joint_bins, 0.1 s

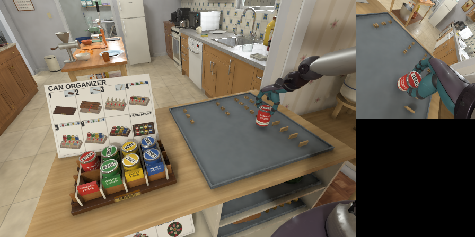R joints 71 37 60 103 -31 25 -9, 548 -159 112, 0 0 -100, 99 12 0, 47, tips 15 15 124, 24 77 125, 7 77 125, -10 40 59, -21 39 54. Torso joints 673. Base. Camera 32 382 528, 79 -22 -57, -30 -95 -5

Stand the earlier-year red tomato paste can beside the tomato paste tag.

130 127 131 126 130 132 127 87 128 128 128 128 128 128 128 128 128 128 128 128 128 128 128 128 128 128 128
